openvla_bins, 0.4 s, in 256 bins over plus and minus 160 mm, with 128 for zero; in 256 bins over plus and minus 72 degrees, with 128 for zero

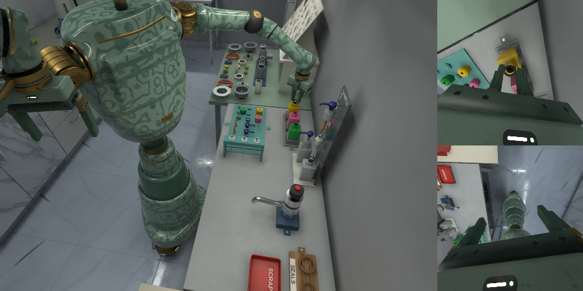R -328 -29 531, 2 69 72, -100 7 -4, 110. L 394 -236 1264, 2 69 72, 70 51 -51, 25. Base. Camera 880, -1 -69 -72

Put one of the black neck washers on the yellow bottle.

128 128 128 128 128 128 255 128 131 132 128 128 128 52 128 128 128
